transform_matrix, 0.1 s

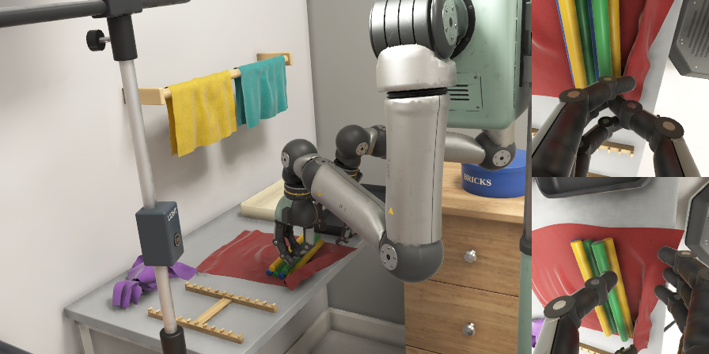R 406 -63 826, 33 1 -94, -94 1 -33, 47, tips 0 -12 145, 23 46 149, 0 53 147, -23 45 149. L 405 98 822, 14 0 -99, -99 -2 -14, 0, tips 0 -3 141, 23 5 143, 0 -13 149, -23 5 143. Base. Camera -245 1092 1393, 55 -78 -31, -83 -55 -9
right matrix: -0.004 -0.944 0.331 0.406 -1.000 0.006 0.006 -0.063 -0.007 -0.331 -0.944 0.826; gripper: 0.047; thumb: 0.000 -0.012 0.145; index: 0.023 0.046 0.149; middle: 0.000 0.053 0.147; ring: -0.023 0.045 0.149
left matrix: 0.018 -0.990 0.142 0.405 -1.000 -0.018 0.003 0.098 0.000 -0.142 -0.990 0.822; gripper: 0.000; thumb: 0.000 -0.003 0.141; index: 0.023 0.005 0.143; middle: 0.000 -0.013 0.149; ring: -0.023 0.005 0.143
base: 0.000 0.000 0.000

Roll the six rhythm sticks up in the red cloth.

right matrix: -0.003 -0.912 0.410 0.397 -1.000 0.008 0.010 -0.061 -0.013 -0.410 -0.912 0.820; gripper: 0.048; index: 0.023 0.052 0.147; middle: 0.000 0.054 0.147; ring: -0.023 0.052 0.147
left matrix: 0.018 -0.990 0.140 0.401 -1.000 -0.017 0.002 0.097 0.000 -0.140 -0.990 0.820; gripper: 0.001; thumb: 0.000 -0.011 0.137; index: 0.023 0.006 0.143; middle: 0.000 0.002 0.143
